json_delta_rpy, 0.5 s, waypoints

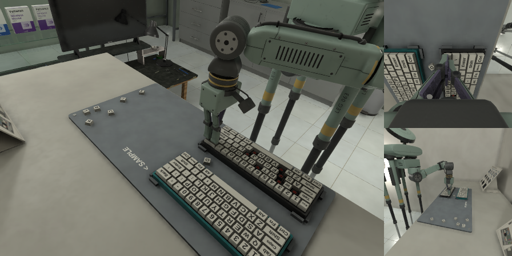R 604 25 60, 0 0 -100, -99 -14 0, 0. Camera 949 334 440, -51 -59 -62, -79 60 8

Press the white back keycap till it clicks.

{"arm": {"position": {"x": -0.1, "y": 0.2, "z": -17.3}}}
